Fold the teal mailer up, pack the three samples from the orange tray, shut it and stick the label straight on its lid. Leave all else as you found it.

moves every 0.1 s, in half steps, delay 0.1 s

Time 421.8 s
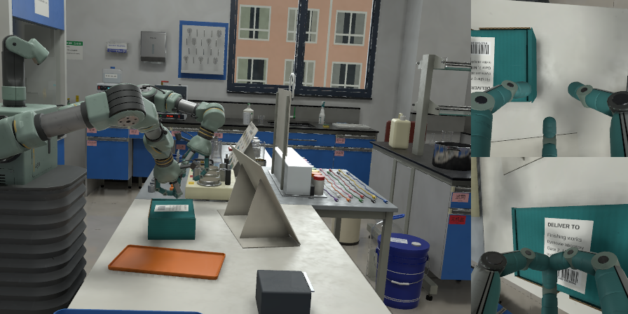C510 R454608644516587547458549423000t500493633i507503634m493504634e430526554 L460597683463593495443482580052t500534646i529483647m470483647e414530703

R543522513466524518500
R538526512471522516500
R530528509479518513500
R521526504487512507500
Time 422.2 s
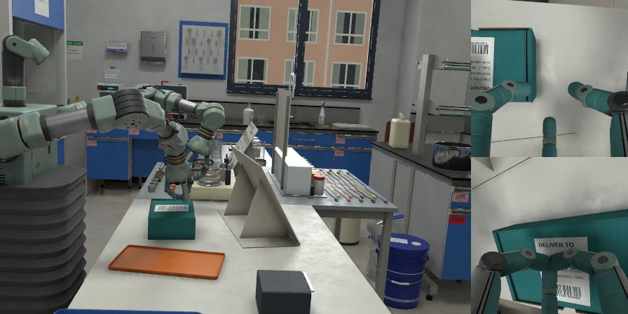C510 R461612646511595529444530423000t500493633i507503634m493504634e429530568 L460597683463593495443482580052t500534646i529483647m470483647e414530704

R514526500
R507518498497502500500
R501510499
Rt500503498i495498497
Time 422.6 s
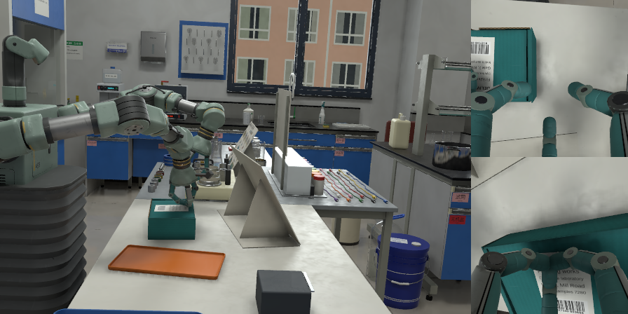C510 R464616646511596526441527424000t500493633i507503634m493504634e429534571 L460597683463593495443482580052t500534646i529483647m470483647e414530703

hold
L496498499
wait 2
R496496496
R496496493
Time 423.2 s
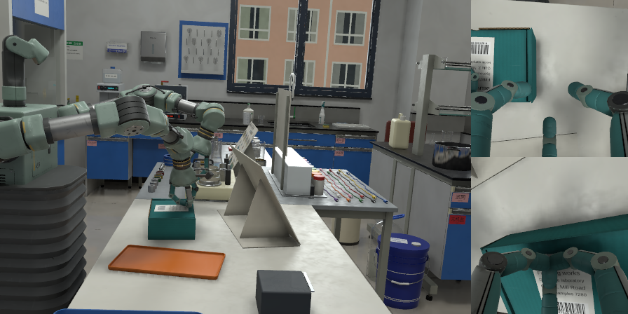C510 R464617647511596526441527423000t500493633i507503634m493504634e429534571 L460597683463593495443482580052t500534646i529483647m470483647e414530704

Rt500502498 L497496497
hold
R497496497
hold
Ri496499497
R496498499
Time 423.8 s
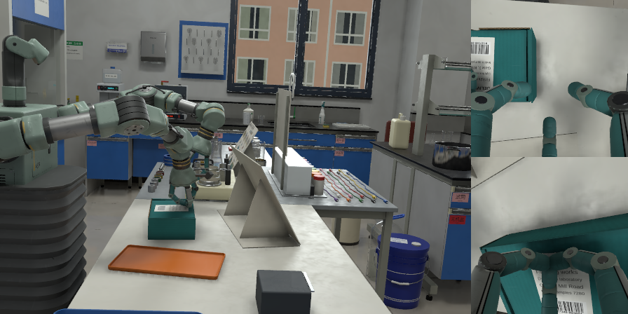C510 R463616646511596526441527424000t500492633i507503634m493504634e429534571 L460597683463593495443482580052t500534646i529483647m470483647e414530703

R496502499 L496498496
R496506499
hold
R497502497m505497497
hold
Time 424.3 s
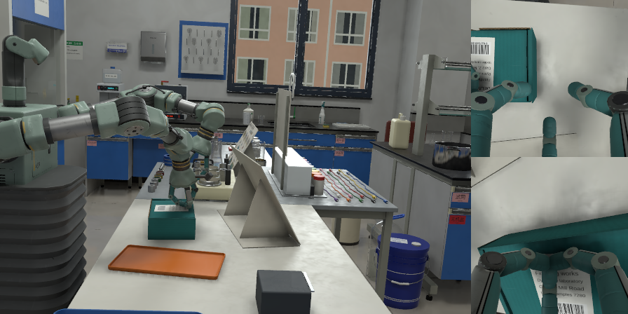C510 R463617646511596526442527423000t500492633i507503634m493504634e429534571 L460597683463593495443482580052t500534646i529483647m470483647e414530704

hold
Ri495499497
R497498497
R497502497
R497506497
R497508497
R497510497
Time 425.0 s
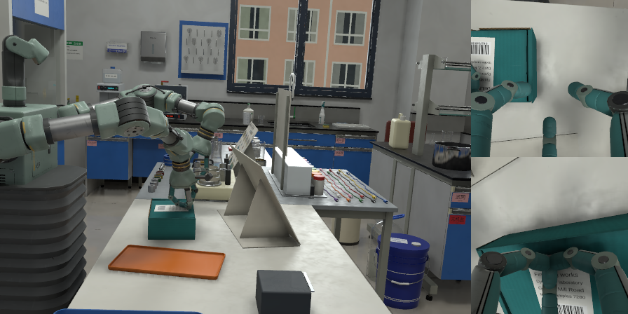C510 R463618646511596526441527424000t500492633i507503634m493504634e429535571 L460597683463593495443482580052t500534646i529483647m470483647e414530704

Ri496499497
hold
hold
Rt500502499
hold
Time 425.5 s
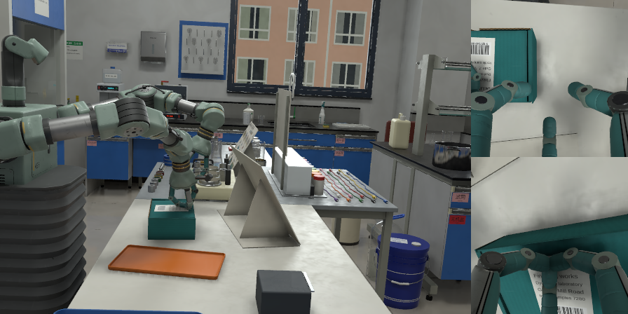C510 R463619646511596526442527424000t500493632i506503632m494503633e429535571 L460597683463593495443482580052t500534646i529483647m470483647e414530703

Ri497499498
Rm504497497
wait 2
R489506497t500501499
R469506495
R446506493m503498498
R429506490i497500499
R422506489
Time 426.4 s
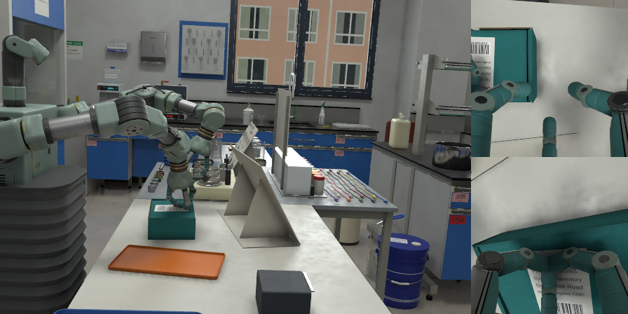C510 R460619646511596526442527424000t500492631i507502632m494503633e429533570 L460597683463593495443482580052t500534646i529483647m470483647e414530703

R422504489
R425504489
R429504487
R439506480
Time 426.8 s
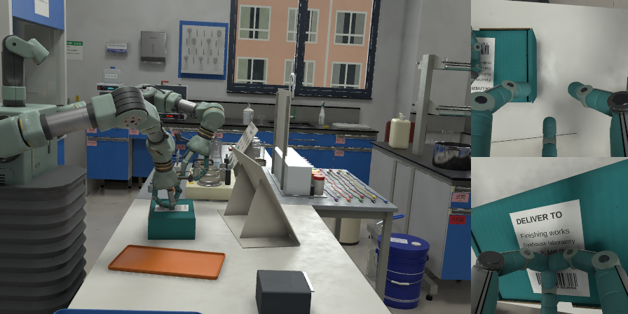C510 R447619644511596526442527424000t500492632i507502632m494503633e427526569 L460597683463593495443482580052t500534646i529483647m470483647e414530703

R460506464
R488506455
R520504464
R545506479m503499498
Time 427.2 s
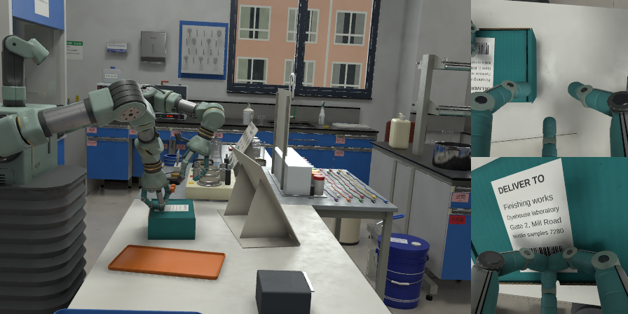C510 R441619640511596526442527424000t500492631i507502632m494503633e427523566 L460597683463593495443482580052t500534646i529483647m470483647e414530703

R561506495t500501500i498501499
R568506501
R571508504
R569508506
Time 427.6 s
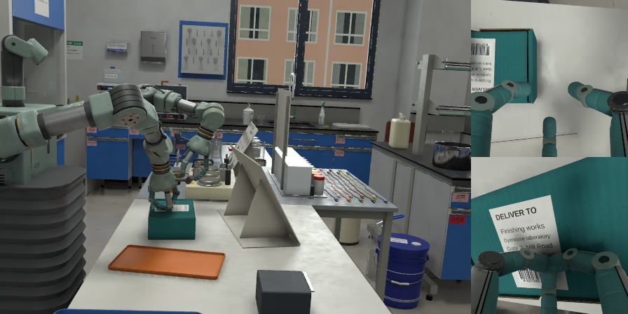C510 R450619638511596526442527424000t500492631i506503631m493503632e429527564 L460597682463593495443482580052t500534646i529483647m470483647e414530703

R565508507m503498498
R555506514
R536506532i499500499
R514506549
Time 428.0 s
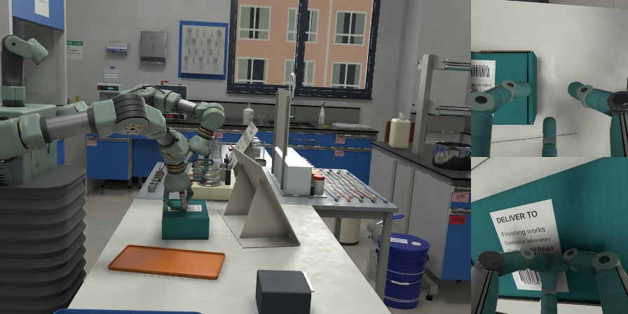C510 R462619640511596525441527424000t500492631i506504631m493503632e430534567 L460597683463593495443482580052t500534646i529483647m470483647e414530703

R497508561
R481506560i499499500
R463506542m502498499
R444508521
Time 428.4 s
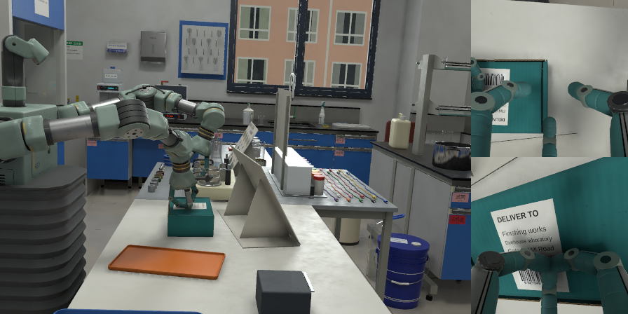C510 R463619649511596525441527424000t500492631i506504631m494503632e429536574 L460597683463593495443482580052t500534646i529483647m470483647e414530703

R432508501
R423506493
R423506490
R423506490
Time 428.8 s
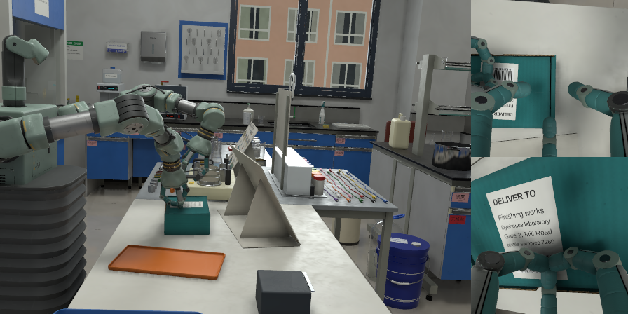C510 R452620651511596526442527424000t500492631i507503631m493503632e427531575 L460597683463593495443482580052t500534646i529483647m470483647e414530703

R425506489
R430506489m502500499
R450508491t500501500
R474506495
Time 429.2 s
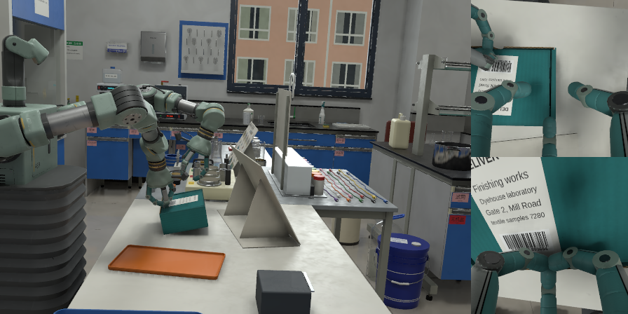C510 R441620649512596525442527423000t500491631i507502632m494503632e426526575 L460597683463593495443482580052t500534646i529483647m470483647e414530703

hold
hold
hold
R497502497
R501500499
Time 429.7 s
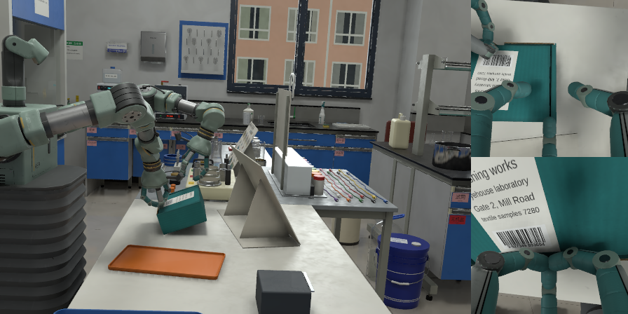C510 R439620649511596525442527423000t500491631i507502632m494503632e426526575 L460597683463593495443482580052t500534646i529483647m470483647e414530703

R504500498
R507500498
R507502498
R508502500i498500499
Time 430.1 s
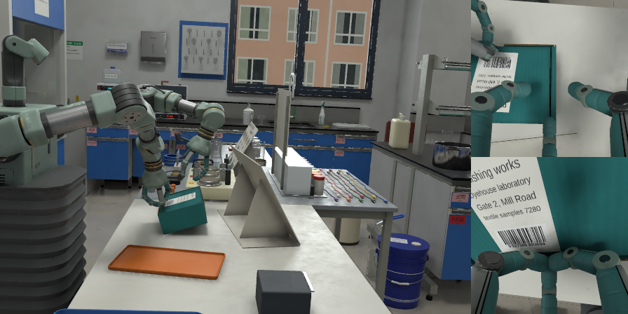C510 R440620649511596525442527423000t500492631i507503632m494503632e426527574 L460597683463593495443482580052t500534646i529483647m470483647e414530703

R508502500m502498498
R510502498
R510502498
R508502500
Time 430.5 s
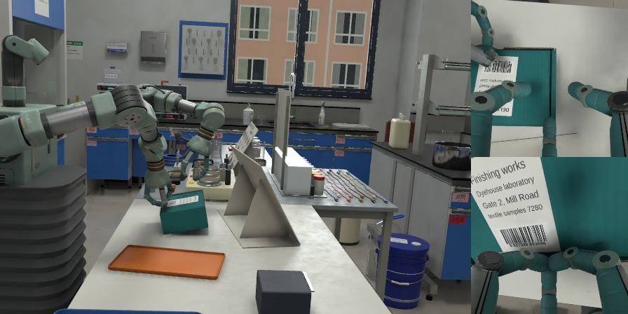C510 R443620650511596526442527424000t500492631i507503631m494503632e426527574 L460597683463593495443482580052t500534646i529483647m470483647e414530703

R506502500
R504504498
R504504498
R504504498
